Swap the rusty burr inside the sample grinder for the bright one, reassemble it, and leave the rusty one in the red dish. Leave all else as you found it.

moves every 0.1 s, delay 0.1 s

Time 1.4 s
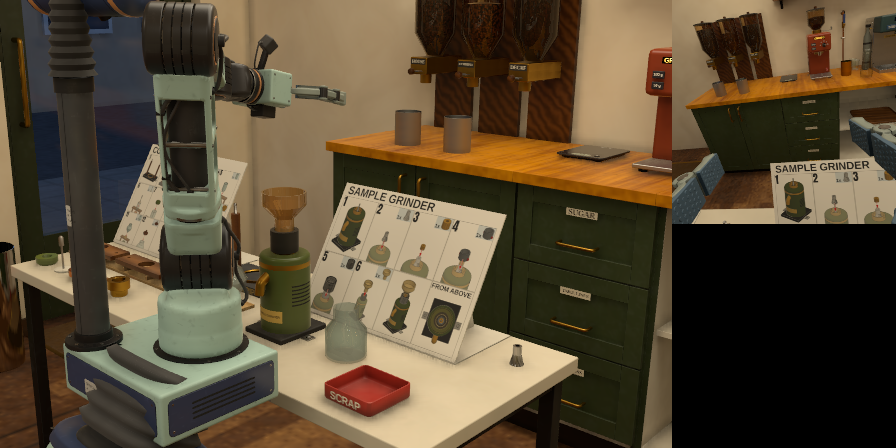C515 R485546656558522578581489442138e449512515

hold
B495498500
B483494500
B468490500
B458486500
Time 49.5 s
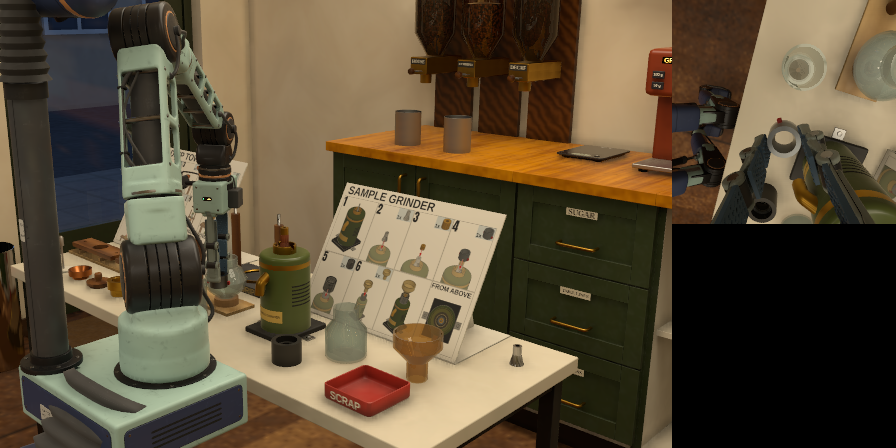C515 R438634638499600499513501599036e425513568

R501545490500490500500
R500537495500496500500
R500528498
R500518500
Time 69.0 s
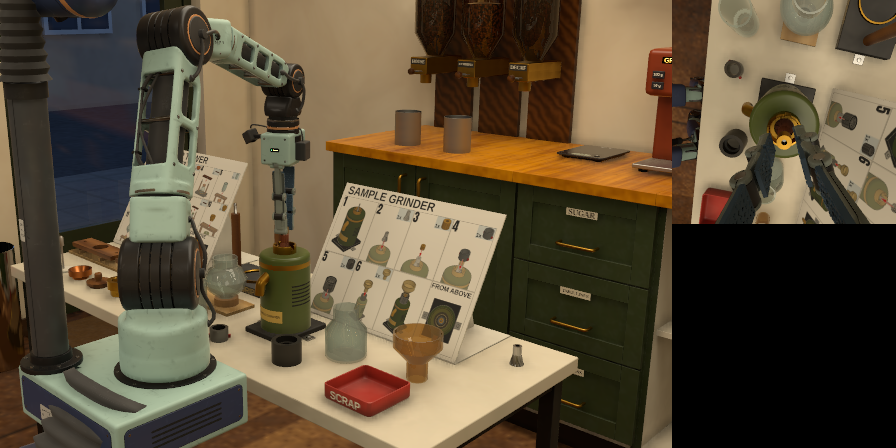C515 R471606648500600500548500588026e435514571

R501500500500554500500
R500500500500555500500
R500500500499554500500
R500500500499553500500e487505506
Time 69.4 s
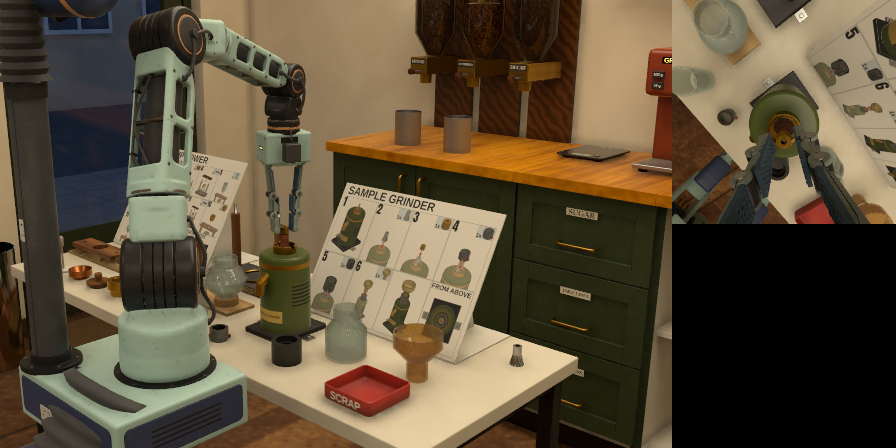C515 R471606648499600500597501525026e431515573

R500500500500545499500
R499500500500532499500
R500500500500518500500
hold
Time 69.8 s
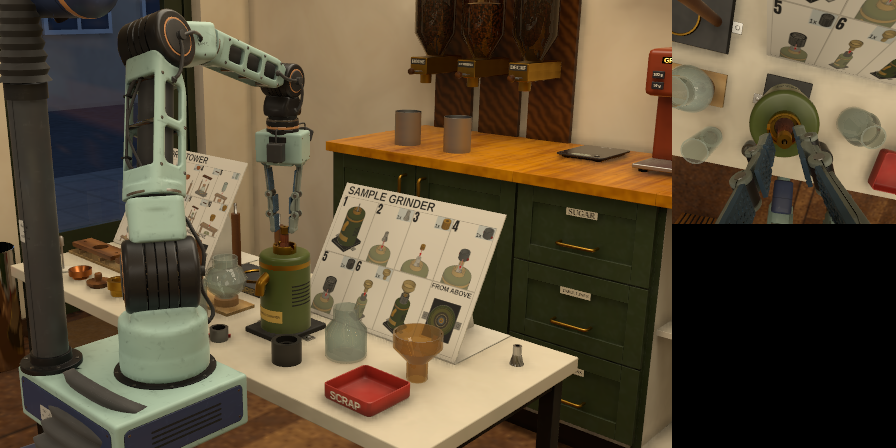C515 R470606648500600500594500466026e427516574

hold
R500500500500500500483
hold
hold
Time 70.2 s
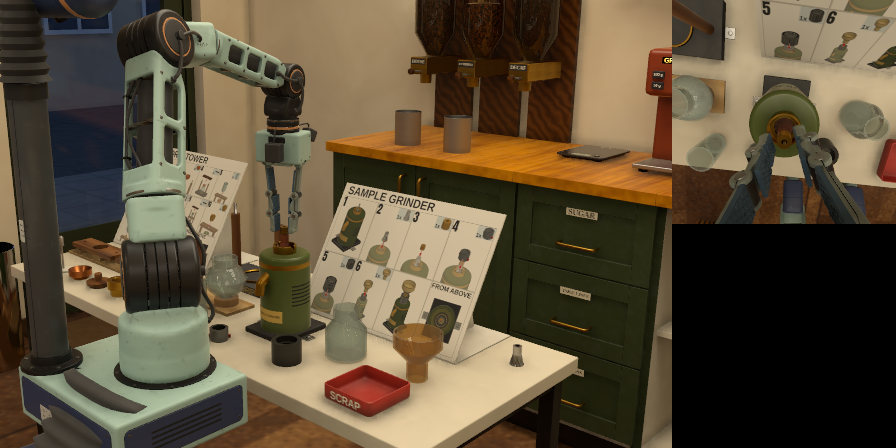C515 R471606648500600500593500464023e427516575

hold
hold
hold
R500500500500499500493
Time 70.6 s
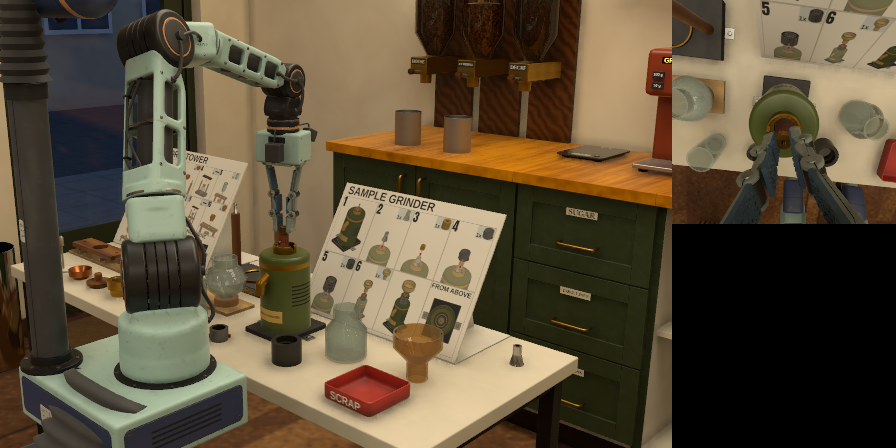C515 R471606648500600500593500464015e427516575

hold
hold
hold
hold
R500500500500488500500
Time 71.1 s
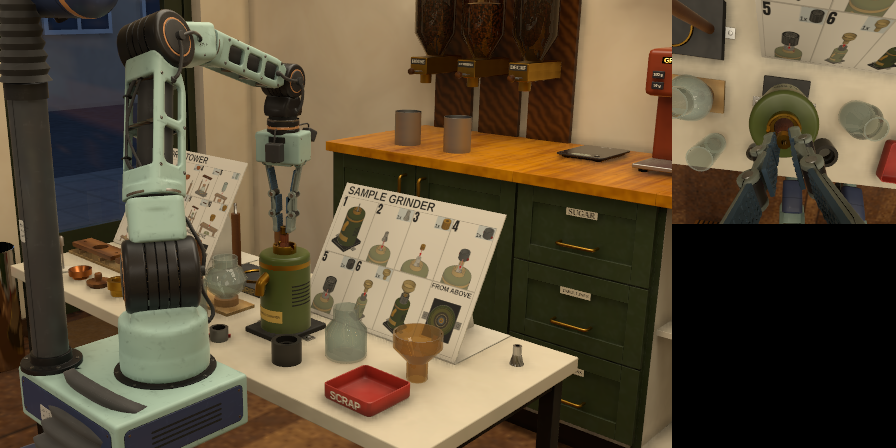C515 R471606648500600500594500465015e427516574

R500500500500473500500
R500500500500460500500
R500500500500451500500
R500500500500447500500
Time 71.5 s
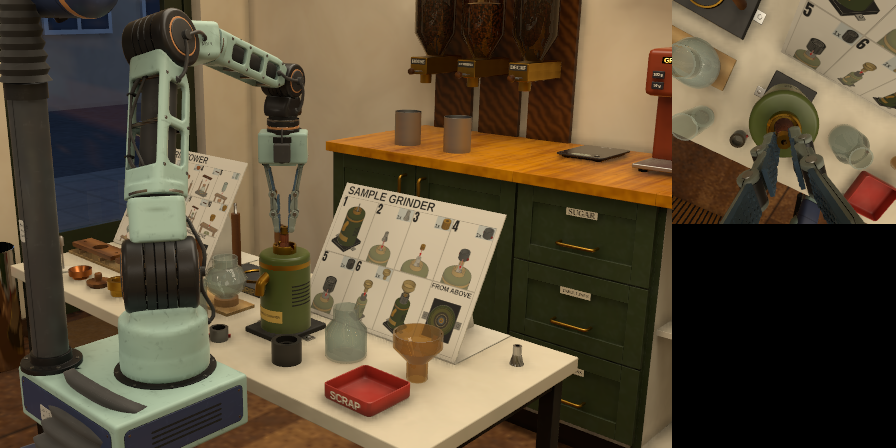C515 R471606648500600500598500520015e431515573

R500500500500445500500
R500500500500445500500
R500500500500445501500
R500500500500445501500
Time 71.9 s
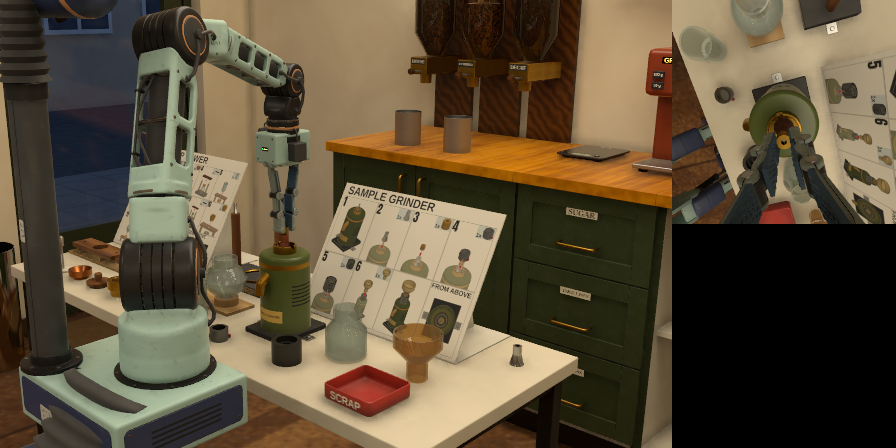C515 R471606648500600500551500586015e435514571

R500500500500445501500
R499500500500445500500
R499500500500446500500
R500500500500446501500
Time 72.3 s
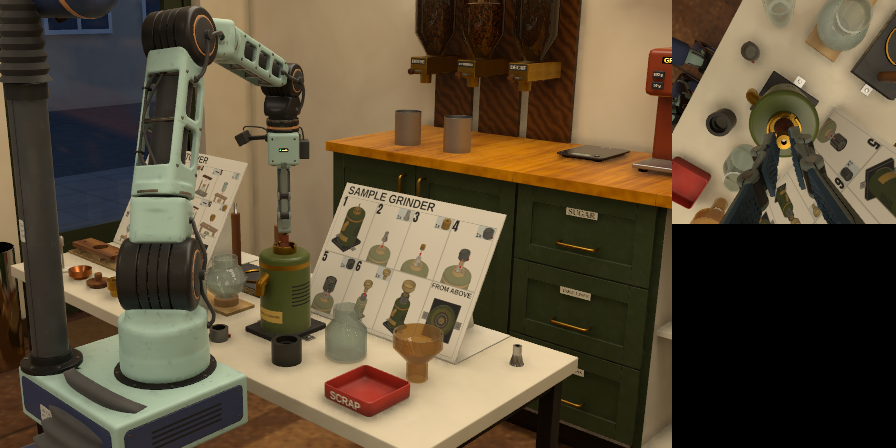C515 R471606648501600500471500596015e439514570

R500500500500445501500
R500500500500445500500
R499500500500446500500e503499499
R500500500500446501500
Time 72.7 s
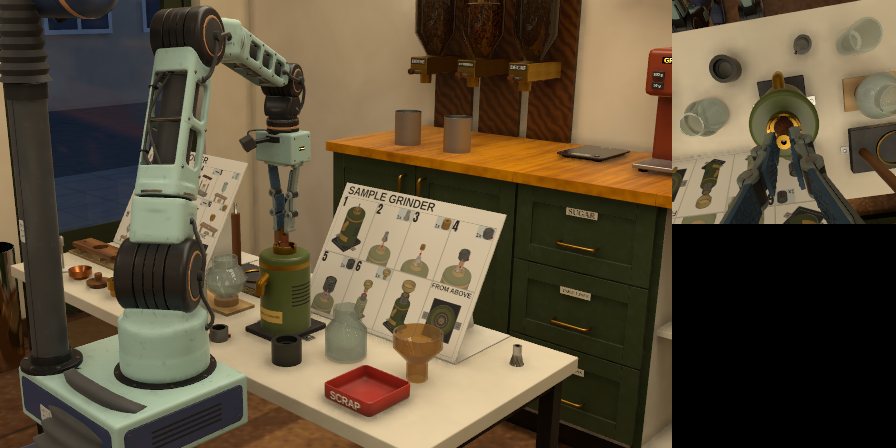C515 R471606648500600500410500543015e441513569

R500500499500445501500
R500500499500445500500
R500500499500445500500
R500500500500445500500
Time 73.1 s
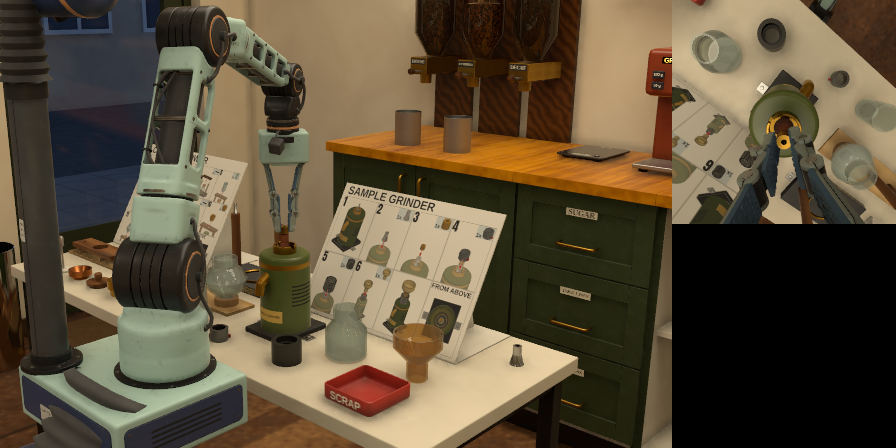C515 R471606648500600500408500461015e444513568

R500500500500446500500
R500500500500445500500
R500500500500445501500
R500500500500445501500
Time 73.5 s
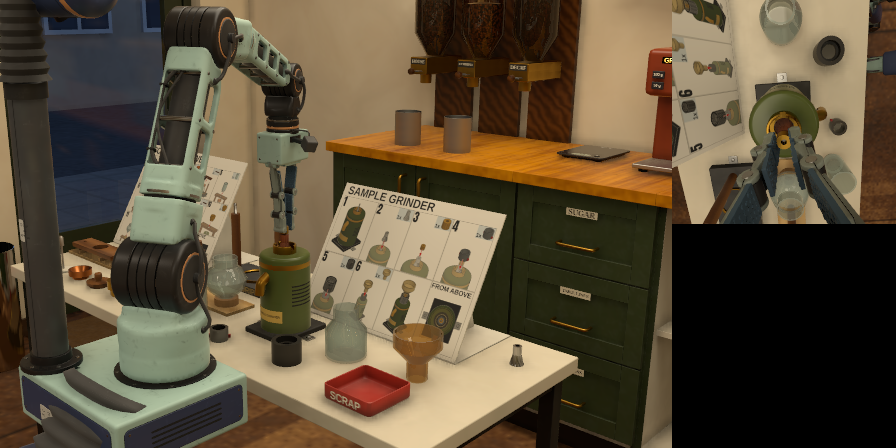C515 R471606648500600500466500406015e447513567

R500500500500445500500
R500500500500446500500
R500500500500446500500e503500499
R500500500500445500500
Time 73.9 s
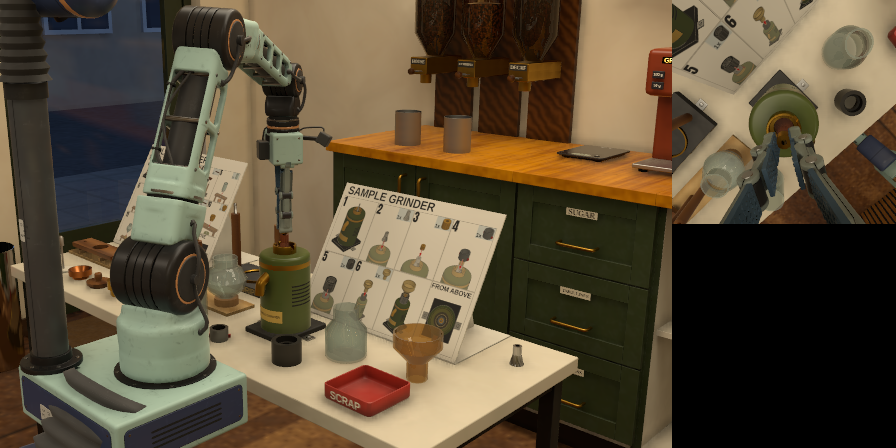C515 R471606648500600500546500411015e450513566

R500500500500447500500
R500500500500455500500
R500500500500467501511
R500500500500482501500
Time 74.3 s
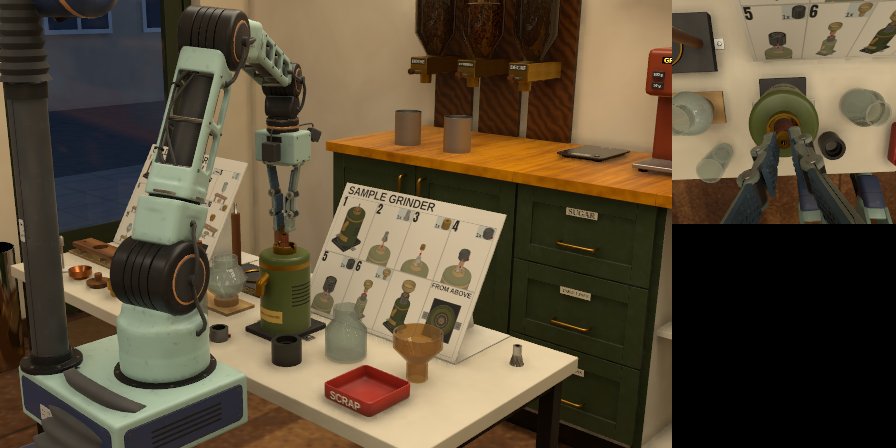C515 R471606648500600500591500460015e452514566

hold
hold
R500500500500502500500
R500500500500512500500
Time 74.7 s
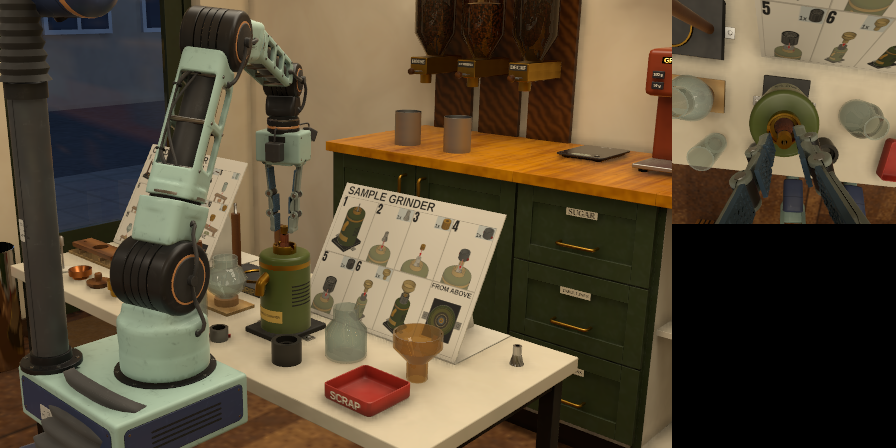C515 R471606648500600500593500463026e452514566

R500500500500525500500
R500500500500535499500
R500500500500540499500
R500500500500537500500
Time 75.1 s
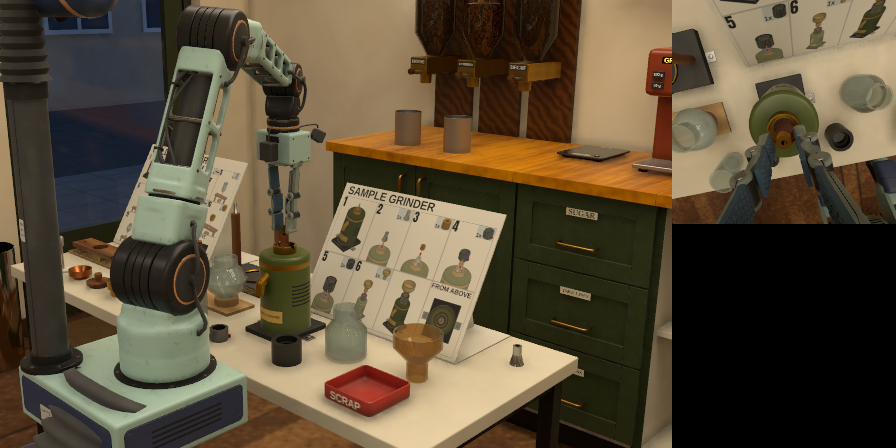C515 R471606648500600500565500424026e451513566

R500500500500530500500
R500500500500518500500
hold
hold
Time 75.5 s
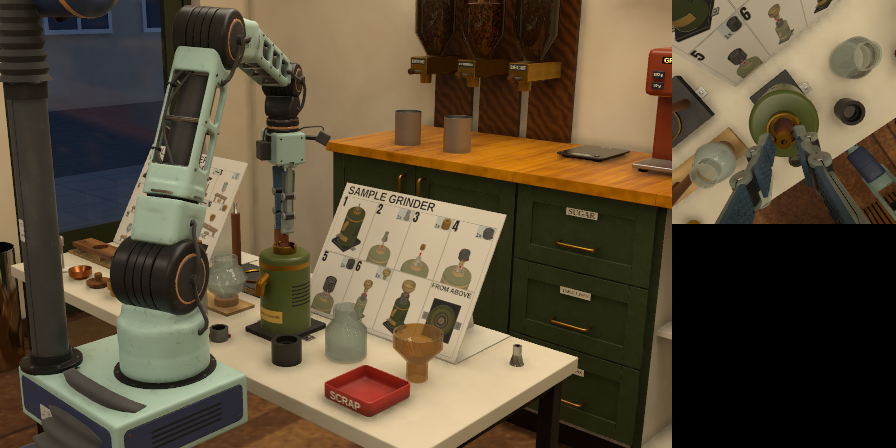C515 R471606648500600500540500408026e450513566

R500500500500499500483
hold
hold
hold
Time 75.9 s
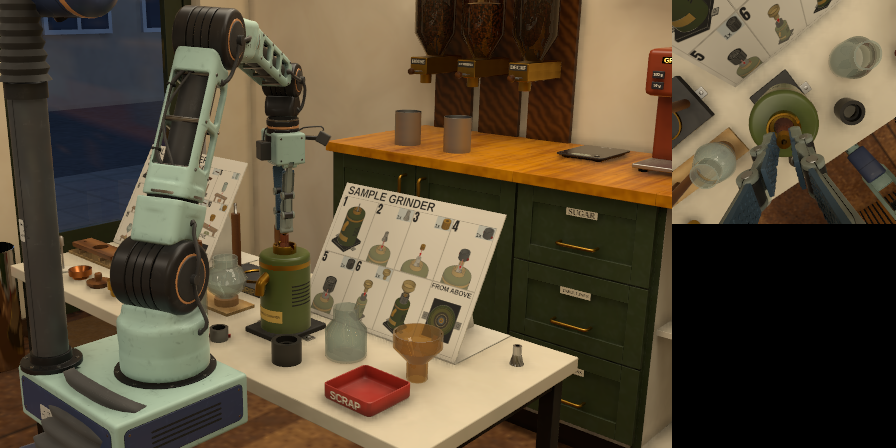C515 R471606648500600500541500409015e450513566

hold
R500499500500500500493
hold
hold
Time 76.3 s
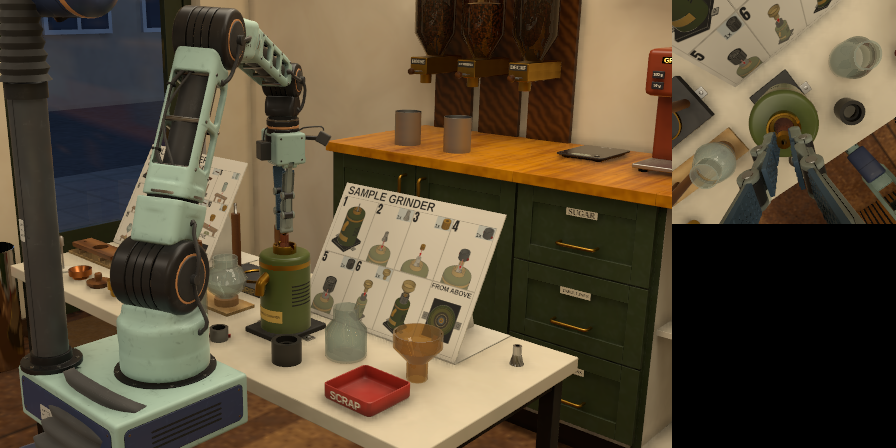C515 R471606648500600500541500409015e450513566

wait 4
R500498500500488500500
R500498500500475500500
R500498500500466500500
R500498500500463500500
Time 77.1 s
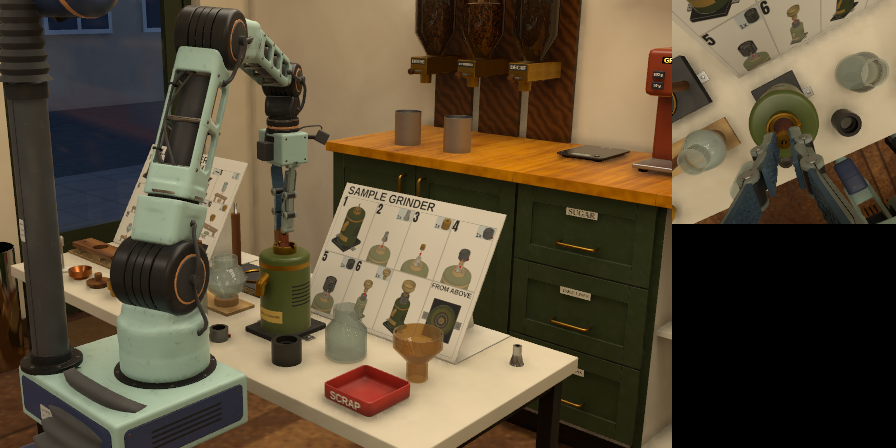C515 R471606648500600500568500426015e451513566

R500499500500465500500
R500499500500471500500
R500497500500483500500
R500494500
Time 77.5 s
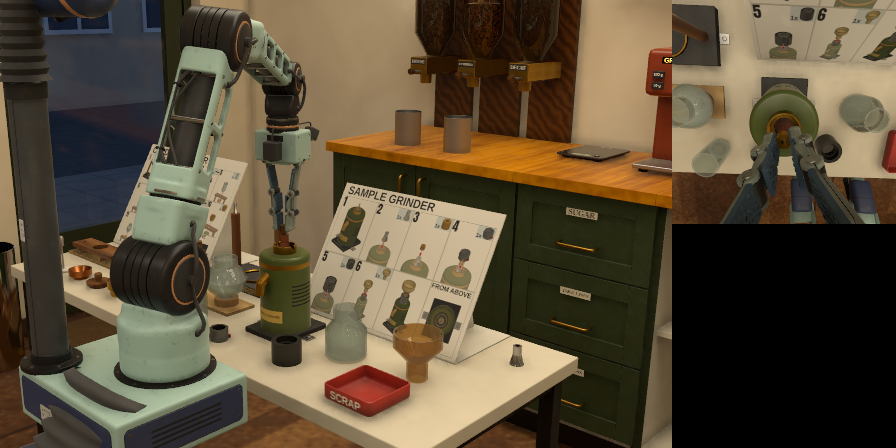C515 R471605648500600500592500460015e452513565

hold
R500499500
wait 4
R500501500
hold
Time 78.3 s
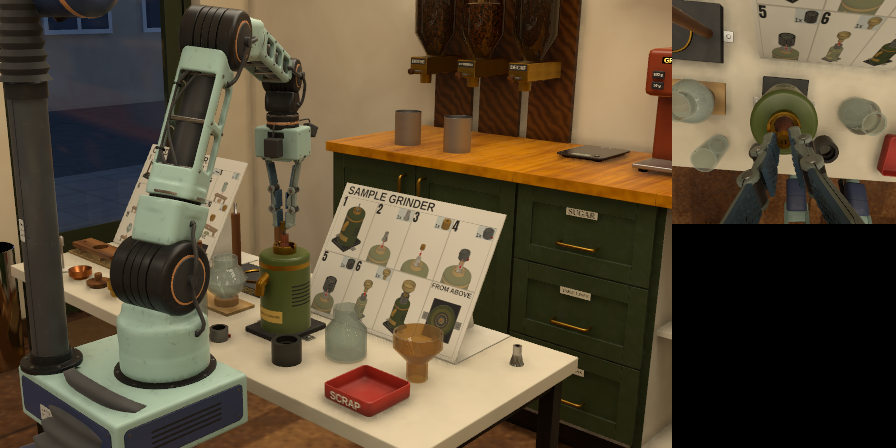C515 R471604648500600500592500461015e452513565

hold
hold
R500494500
R502487499500502500500
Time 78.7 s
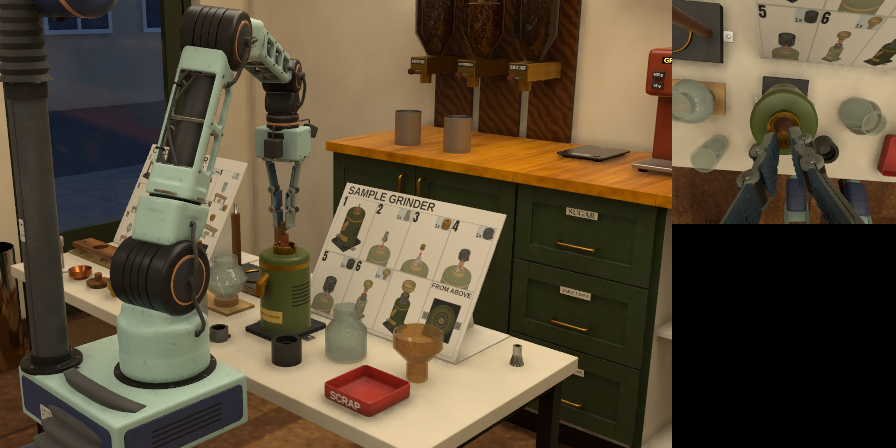C515 R471603648500600500592500460015e452513565

R511485494500508500500
R521489489500517500500
R528497485500530501500
R532505483499542500500e500499497
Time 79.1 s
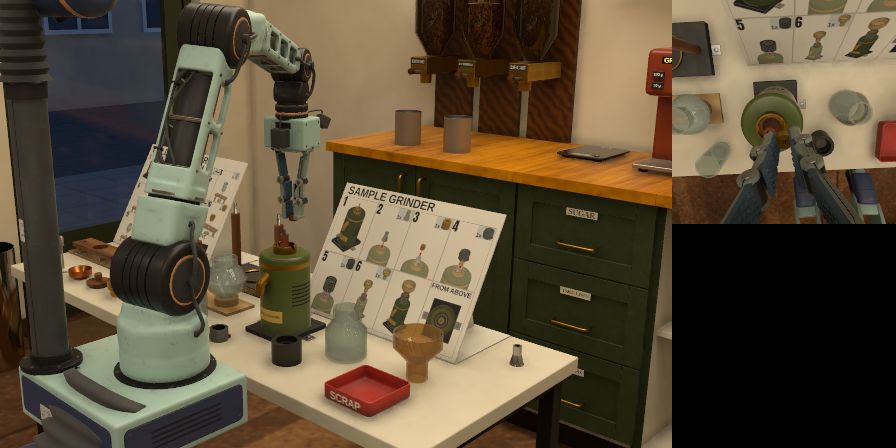C515 R479599644500600500578500437015e453512562

R533511483499547500500e500500499
R531514485500548499500
R530516485500548499500
R529517485500548500500
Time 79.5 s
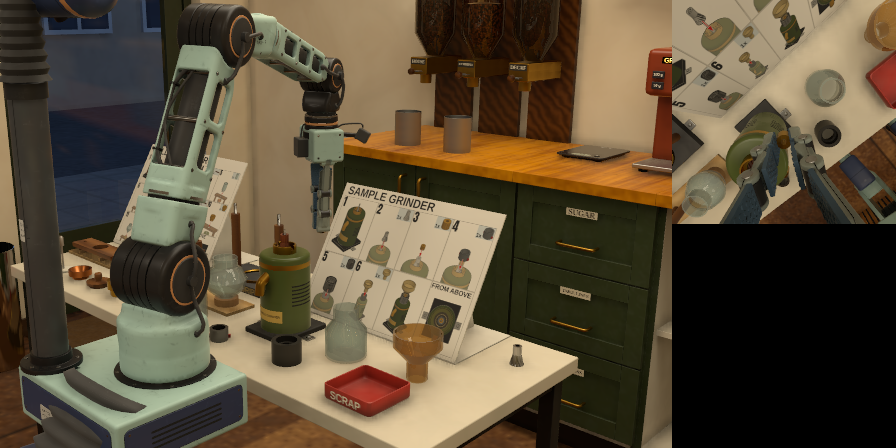C515 R492605637500600500517500401015e454512562

R529518485500549500500
R528520485499549499500
R526521486499547499500
R526522487500548499500
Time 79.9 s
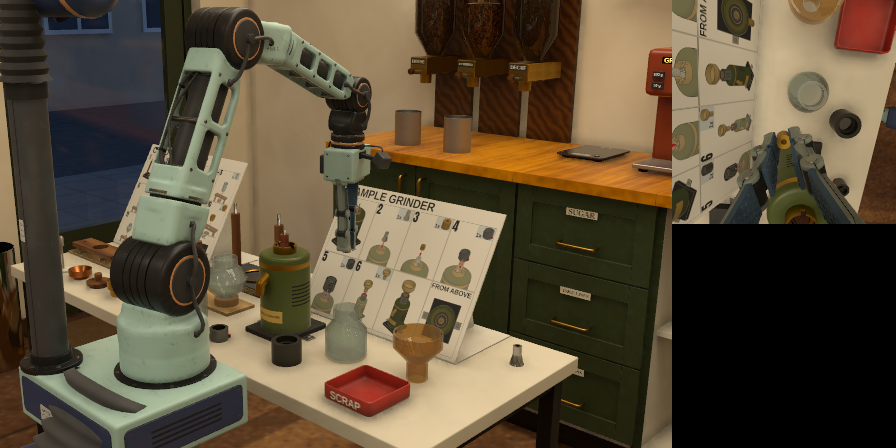C515 R505613631500600499446499416015e457514564

R526523487500548499500
R524524488500548500500
R522527488500548500500
R522528489500548499500e505510516
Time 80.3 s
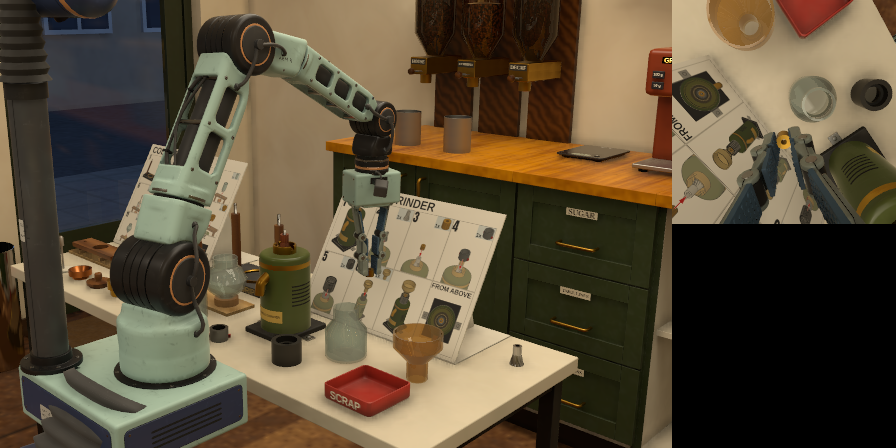C515 R516624625499600500403499474015e461517568

R520529490500548499500
R517531491500548499500
R516534491500547499500
R514537493500544500500
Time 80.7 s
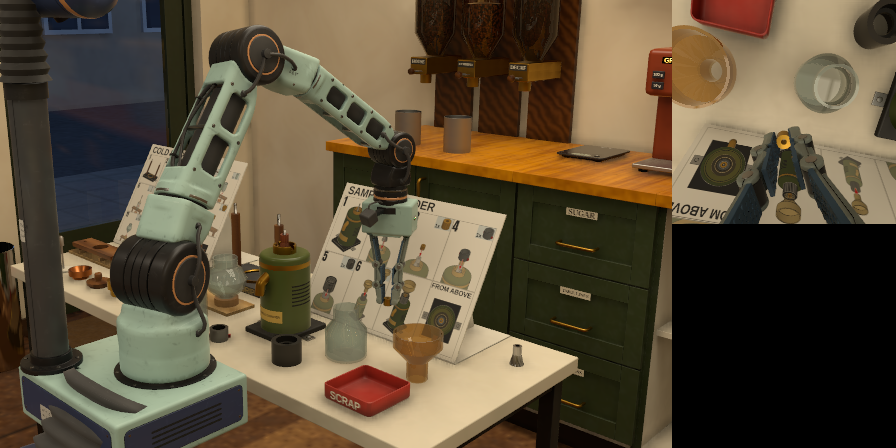C515 R524638621500600500411500545015e464523576

R509539495500532500500
R506537497500518499500
R502528499500508499500
R500518500
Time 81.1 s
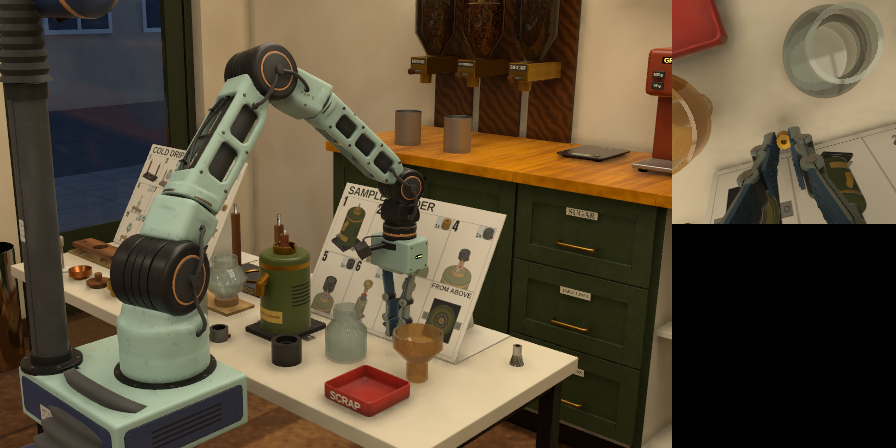C515 R526654620500600499430500572015e468530583

R500509500
hold
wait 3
R500501500
R500503500
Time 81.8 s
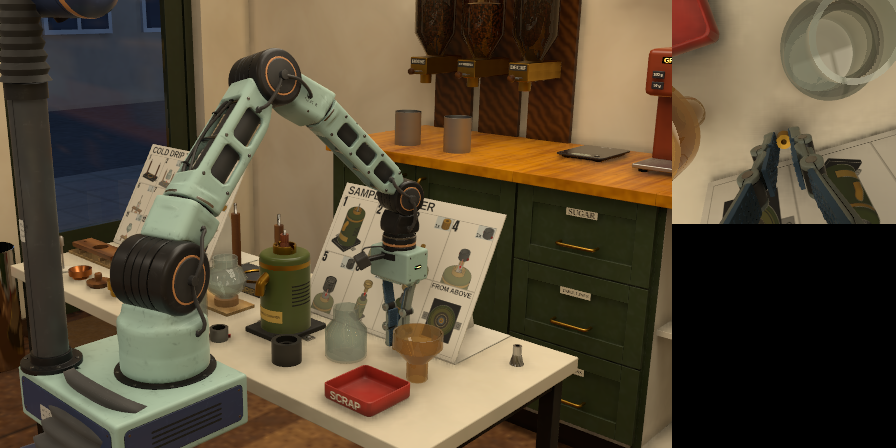C515 R526656620500600500430500572015e469531584

R500505500
R500506500
R500506500
R500506500
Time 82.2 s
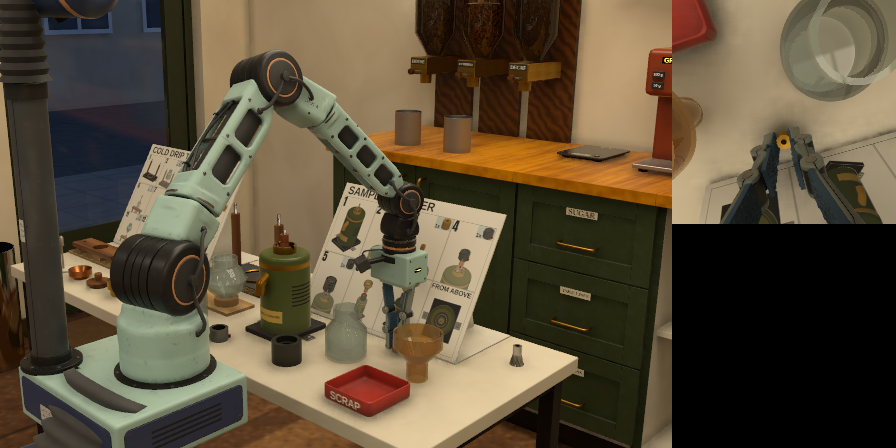C515 R526658620500600500430500572015e469532585

R500500500
hold
hold
hold
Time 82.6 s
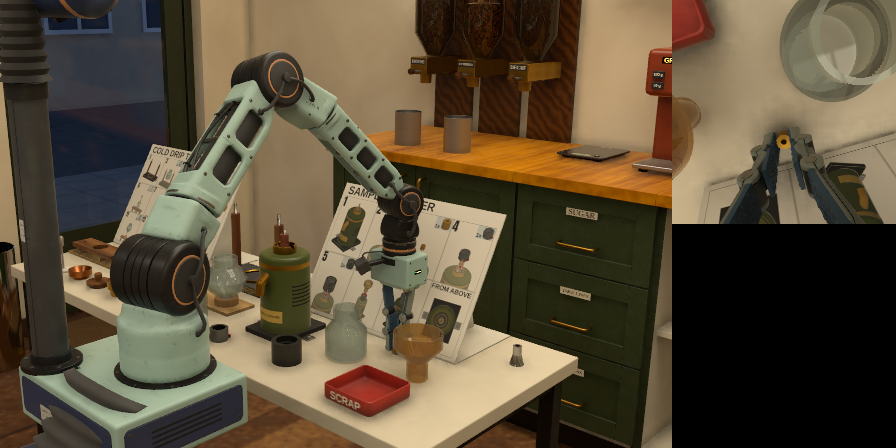C515 R526658620500600500430500572015e469532585

hold
hold
R500500500500500500519
hold
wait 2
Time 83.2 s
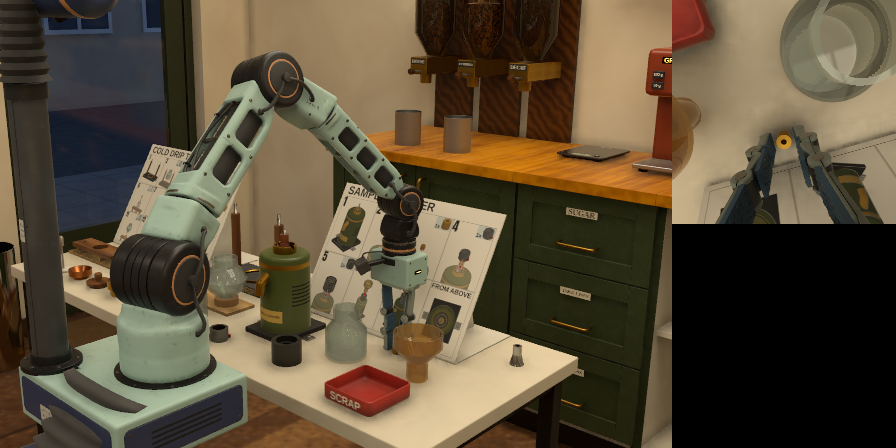C515 R526658620500600500430500572034e469532585

hold
hold
R500492500
R499483500
R498470501
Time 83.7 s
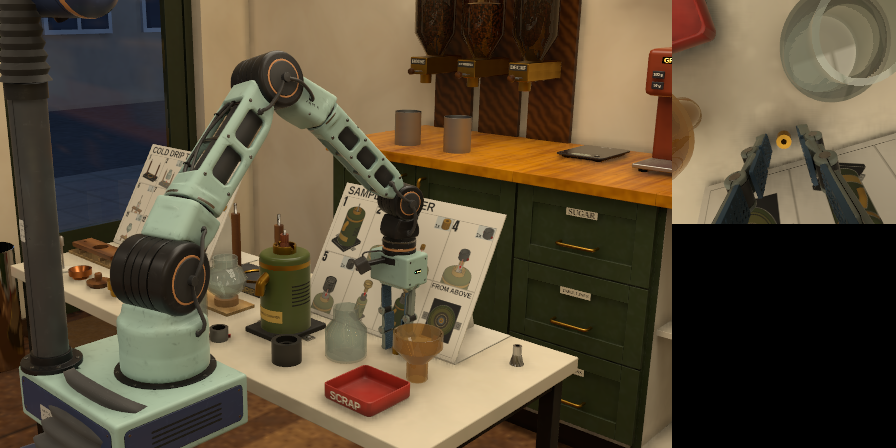C515 R526656620500600500430500572034e468530583

R497460502
R493454504501499499500
R488453506502499499500
R483453508501499499500
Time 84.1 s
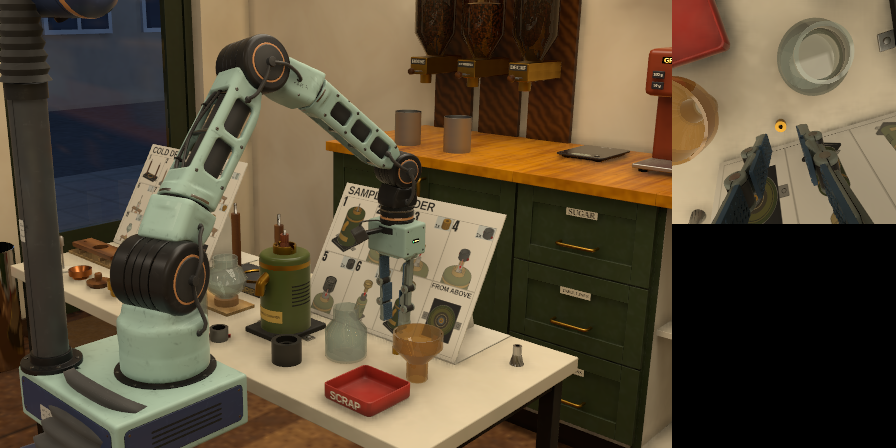C515 R524638621501600501430500571034e461521576

R480454510501499498500
R475457513502499498500
R472460514
R469464516501499499500
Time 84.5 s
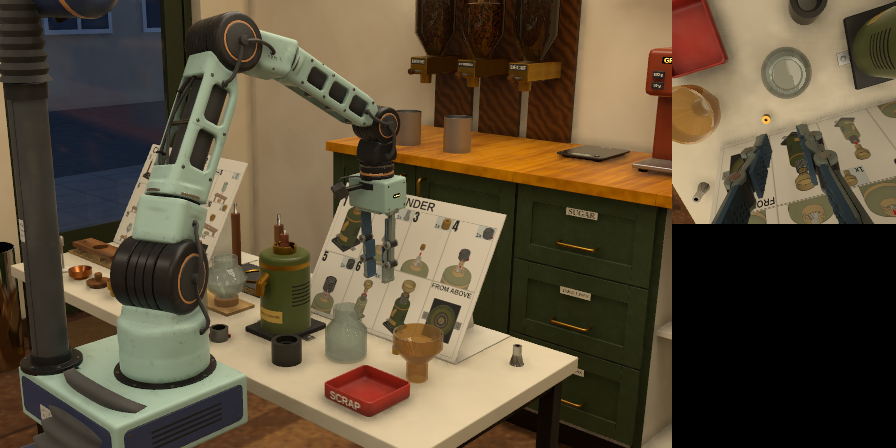C515 R514619626504600504429500570034e451514567

R465467519501499499500
R463471519502500499500
R461474520502499499500
R458477521501499499500
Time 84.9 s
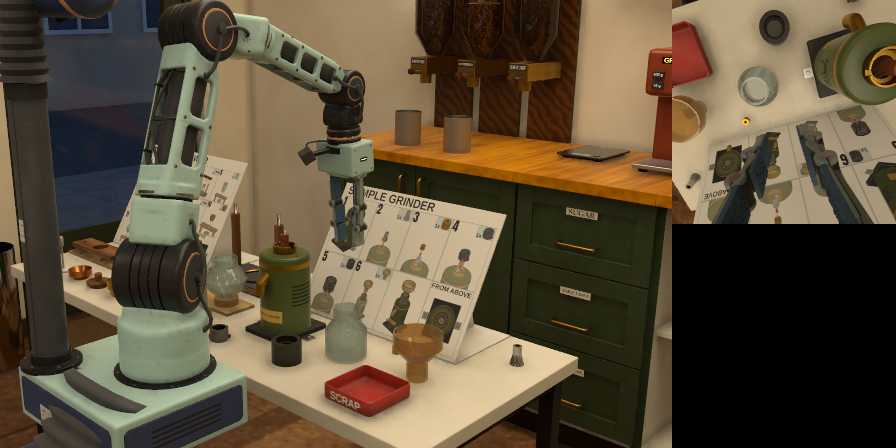C515 R499604634506600507428500570034e444510560

R458481523501499498500
R457487523502499498500
R457493522
R465504518
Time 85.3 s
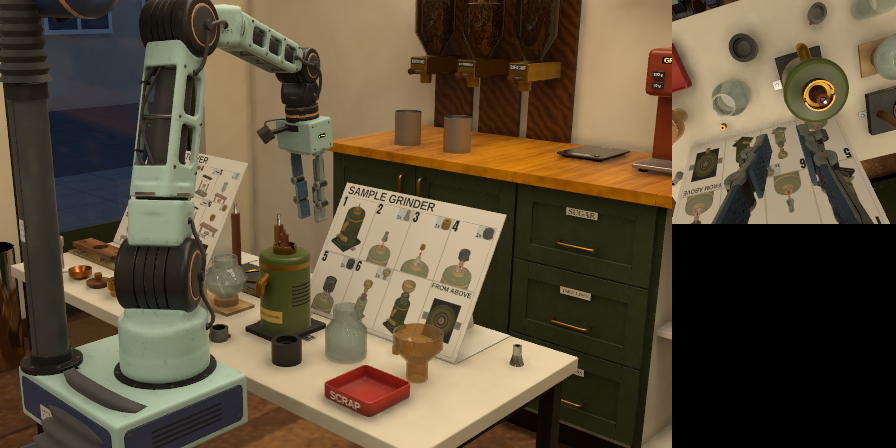C515 R480597643510599509427501569034e438509559

R474515514
R486523507501499500500
R495527502e496502507
R501524499
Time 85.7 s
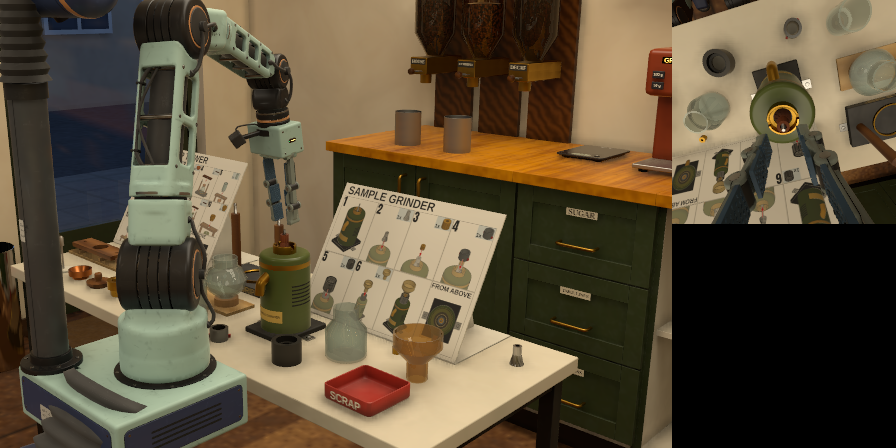C515 R470604648510599510427501568034e436510562

R500517500
R500508499
R500502500
hold
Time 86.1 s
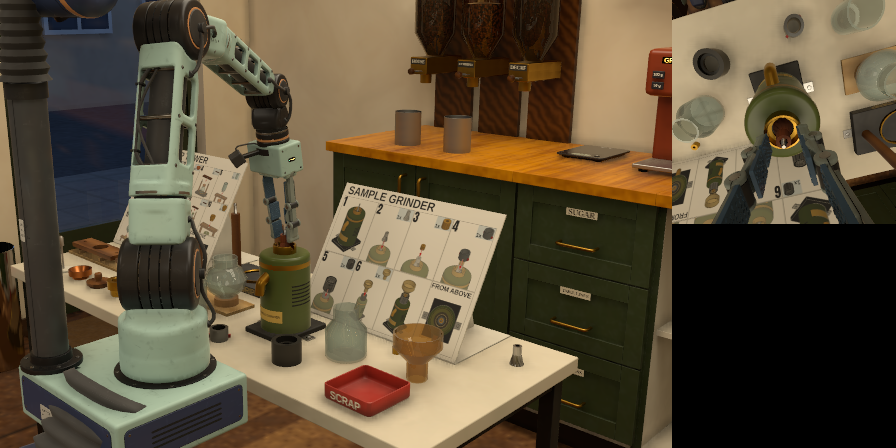C515 R470610648509599510427500568034e436511563

R500500500500500500475
R500500500
hold
hold
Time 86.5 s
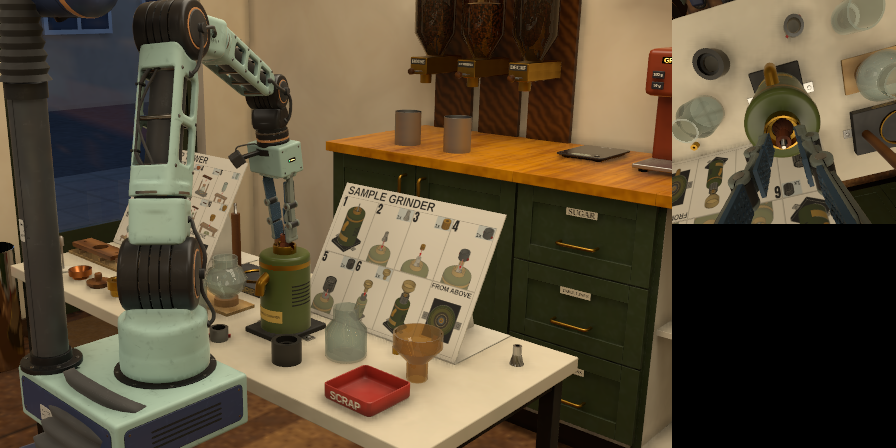C515 R470610648509599510427500568016e436511563

hold
hold
R500500500500500500494
hold
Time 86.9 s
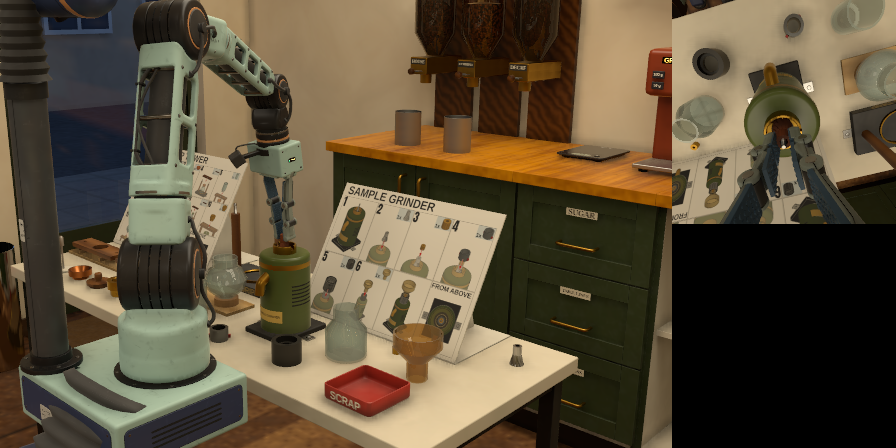C515 R470610648509599510427500568014e436511563

R500500500500500500504
hold
hold
hold
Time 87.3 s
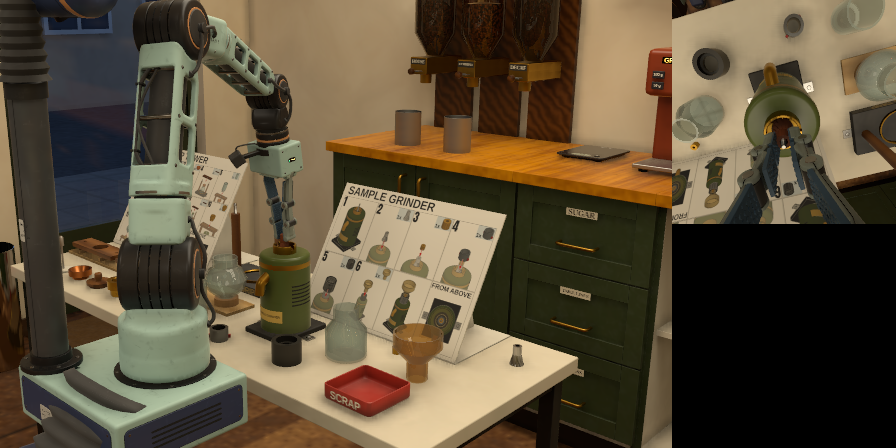C515 R470610648509599510427500568014e436511563

hold
R500494500
R500486500
R500474500
R501467499
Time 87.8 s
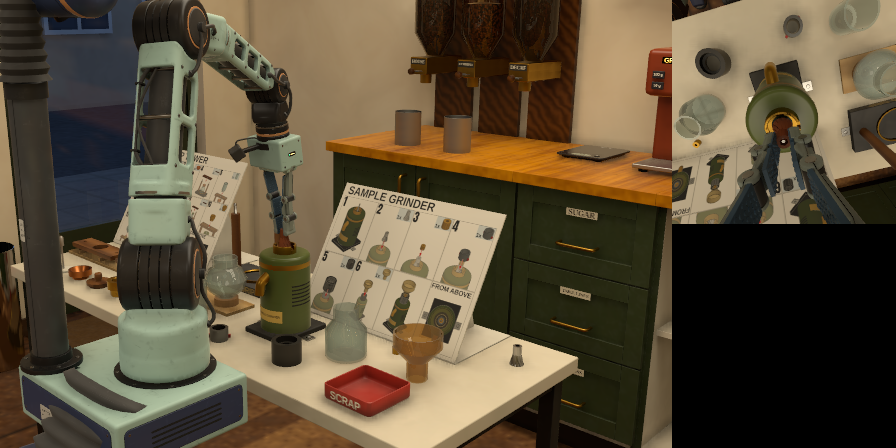C515 R470604648509599510427500568014e436510561

R503470495
R506480489500501500500
R512494477500502500500
R518505465499503500500
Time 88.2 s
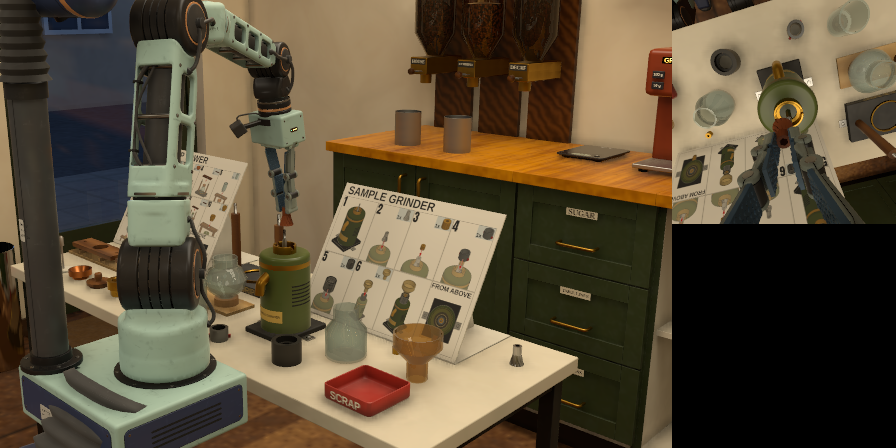C515 R473595643510599510428500569014e437508555

R522514458499504500500
R523520456500505500500
R523523455500505500500
R523524456499505500500
